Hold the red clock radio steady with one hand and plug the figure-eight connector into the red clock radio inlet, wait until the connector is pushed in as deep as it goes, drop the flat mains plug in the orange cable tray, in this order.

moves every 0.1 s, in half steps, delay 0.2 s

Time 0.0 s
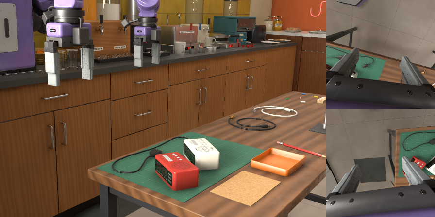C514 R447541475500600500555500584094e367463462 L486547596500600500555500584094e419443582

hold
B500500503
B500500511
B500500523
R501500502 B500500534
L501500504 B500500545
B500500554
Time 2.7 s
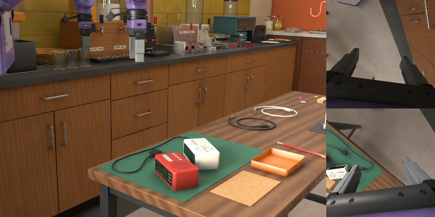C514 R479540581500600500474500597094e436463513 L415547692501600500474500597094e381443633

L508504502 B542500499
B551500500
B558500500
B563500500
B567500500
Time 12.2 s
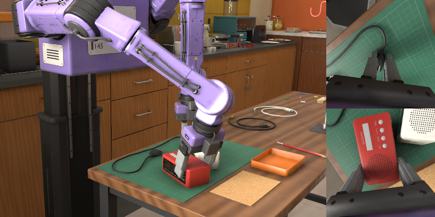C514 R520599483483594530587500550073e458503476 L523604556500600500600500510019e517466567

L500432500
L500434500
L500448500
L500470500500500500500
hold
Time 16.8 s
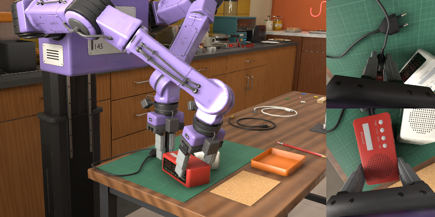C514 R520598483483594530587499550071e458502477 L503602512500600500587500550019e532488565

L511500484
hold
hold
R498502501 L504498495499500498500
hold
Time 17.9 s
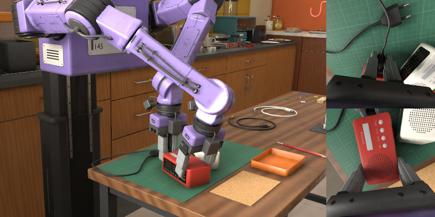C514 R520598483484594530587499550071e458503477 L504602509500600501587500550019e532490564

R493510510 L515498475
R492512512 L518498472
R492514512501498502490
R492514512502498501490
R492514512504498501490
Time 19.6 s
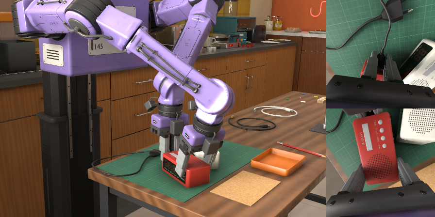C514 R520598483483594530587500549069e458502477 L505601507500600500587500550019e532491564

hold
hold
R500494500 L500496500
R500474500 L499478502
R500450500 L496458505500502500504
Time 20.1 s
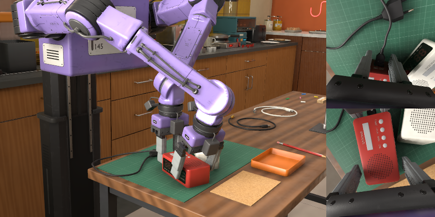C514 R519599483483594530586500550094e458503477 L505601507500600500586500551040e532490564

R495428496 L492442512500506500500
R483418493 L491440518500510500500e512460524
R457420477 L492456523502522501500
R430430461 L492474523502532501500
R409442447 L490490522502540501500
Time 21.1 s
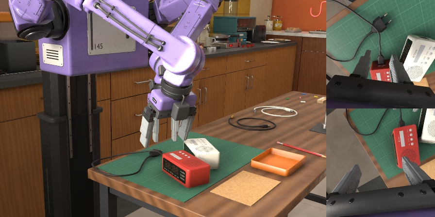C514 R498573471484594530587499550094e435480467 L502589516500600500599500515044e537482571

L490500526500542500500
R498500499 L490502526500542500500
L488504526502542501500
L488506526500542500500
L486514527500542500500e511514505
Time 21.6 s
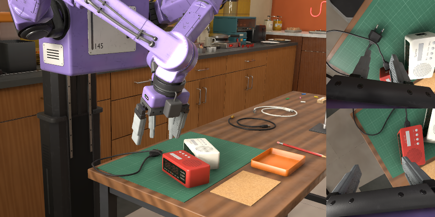C514 R496572470483594530586500550094e433479467 L499589522500600500598500482044e540482574

L487524532500540500500e510518503
L487534532500534500500e507524498
L488538528500526500500e505524495
L493526517
R500500500 L496514507500506500500
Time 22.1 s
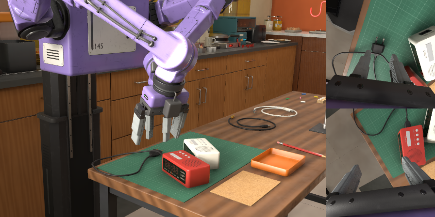C514 R496572470483594530586500550094e433480467 L497594528500600500589500455044e542486574

hold
L500500500
hold
L500502500
L499518502
L499536502
L499548502
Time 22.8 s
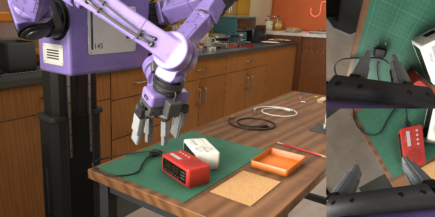C514 R496572470483594530586500550094e434479467 L496596529500600500588500453044e542488574

L499546502
L499530502
hold
L500504500
L500500500500500500460
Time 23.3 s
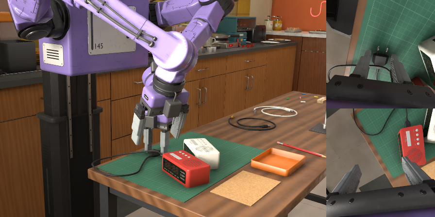C514 R496572469483594530586500550094e434479467 L496605529500600500588500453044e541492571

L500500500500500500460
L500500500500500500460
L500500500500500500490
L501500502500500500490e503502503
L510494517500500500490e511496513
L517486534e520488526
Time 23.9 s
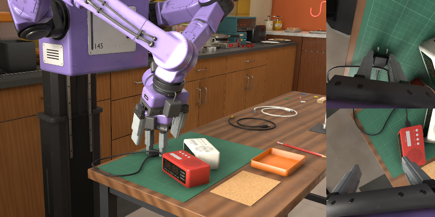C514 R496572470483594530586500550094e434480467 L496605529500600500588500453034e541493571

L524472546e526470541
L526458549e524462546
L524436546e522446556
L520418541e516438561
L516420532e511444557
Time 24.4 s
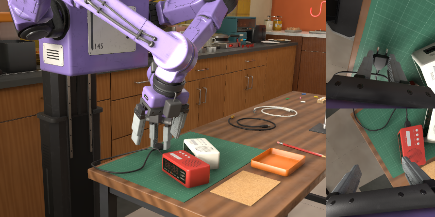C514 R496572470483594530586500550094e433480467 L500600537500600499588500453034e546486580

L512436524e507456548
L506462514e504476528
hold
hold
hold
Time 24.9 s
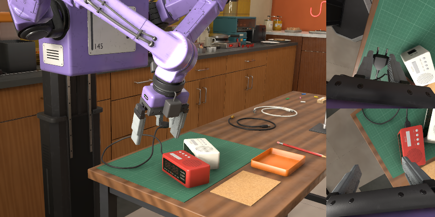C514 R496572470483594530586500550094e434479467 L503586543500600500588500453034e548477589

hold
hold
L525498501
L552496500
L587494502
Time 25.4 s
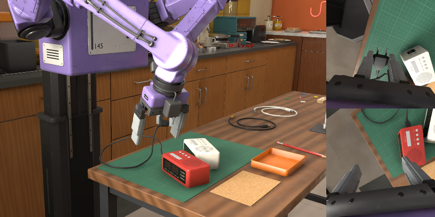C514 R496572470483594530586500550094e434479467 L504586543500600500588500453034e549477590

L610492502e534514572
L625492498e533518576
L631492494e528522568
L632492483501510498500e521526550
L628494474501520498500e518530532
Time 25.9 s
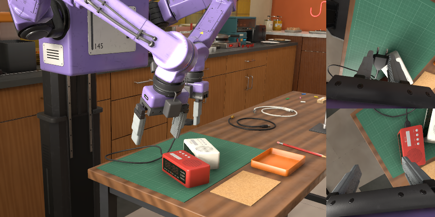C514 R496572470483594530586500550094e433480467 L528584543499600500588500453034e556480605

L625496461501532498500e514534510
L622496451501538498500e512538495
L620496445499542498500e508540479
L619498440498544499500e505544468
L617498440498544499500e502548457
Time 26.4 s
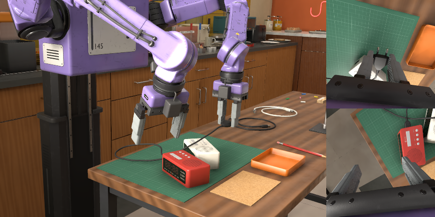C514 R496572470483594530586500550094e433479467 L556583534500600501575501434034e559488607

L615502439498544499500e498552449
L603512444499542498500e493554444
L591526451499540498500e489560445
L569542461499530498500
L552556471499520498500
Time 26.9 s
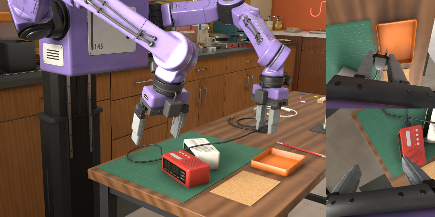C514 R496572470483594530586500550094e433480467 L580585521499600501549501413034e558500596

L533568478499514498500
L523572486499510498500
L513570489499510498500
L509560492
L504538493499504498500
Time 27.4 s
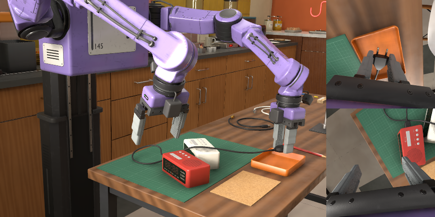C514 R496572470483594530586500550094e433479467 L588599517499600501538501408034e554513587

L501518496499502498514
L501504498498502499513
L498500499
L498498499500500500500
L498496499
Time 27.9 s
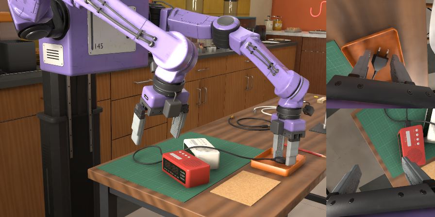C514 R496572470483594530586500550094e434480467 L589604516500600500536500407047e553516585

L500474500
L499448502
L493414509
L482394518e526428547
L470386531e528424570
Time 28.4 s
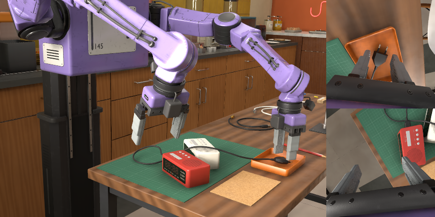C514 R496572469483594530586500550094e434480467 L589596517500600500536500407047e555510587

L459392542e524426576
L459412542
L467434534
L480464519
hold
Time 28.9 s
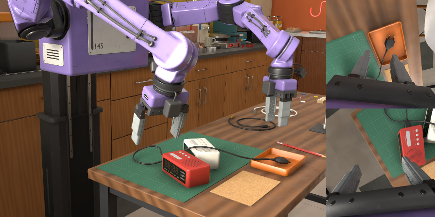C514 R496572470483594530586500550094e434480467 L581575524501600499536499407047e559495602

hold
L500500500
hold
hold
hold
hold
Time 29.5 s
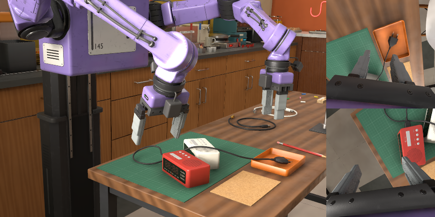C514 R496572470483594530586500550094e434480467 L580573525500600500536500407047e559493603

hold
hold
hold
hold
hold
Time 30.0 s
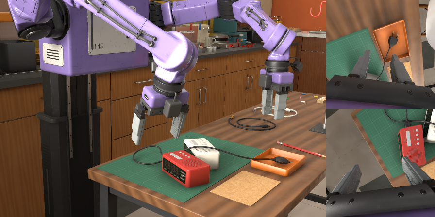C514 R496572470483594530586500550094e434480467 L580573525500600500536500407047e559493603

hold
hold
hold
hold
hold
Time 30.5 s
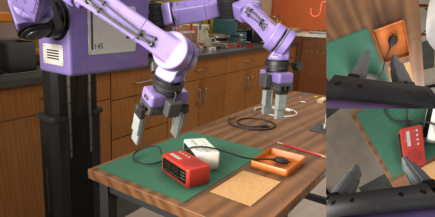C514 R496572470483594530586500550094e434480467 L580573525500600500536500407047e559493603

done
